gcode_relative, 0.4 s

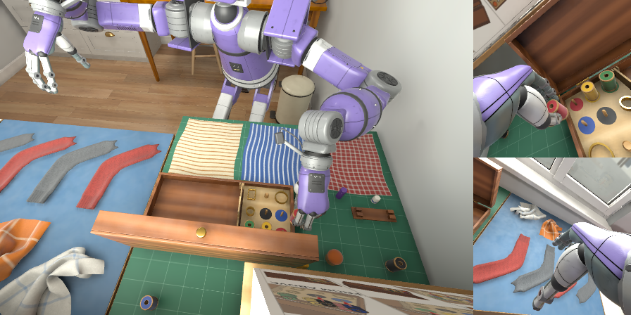R 497 -295 1039, 0 0 -100, 100 0 0, 96, tips 15 -12 123, 21 106 124, 4 106 125, -13 107 122. L 572 371 859, 7 2 -100, -96 -29 -7, 19, tips 15 -30 124, 24 -65 125, 6 -63 125, -10 -43 55. Base. Camera 818 304 1379, -55 -21 -81, -36 93 0

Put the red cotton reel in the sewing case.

T2 G91 G1 X29.5 Y-17.2 Z-8.3 A0.1 B0.1 C-1.2 S4.6
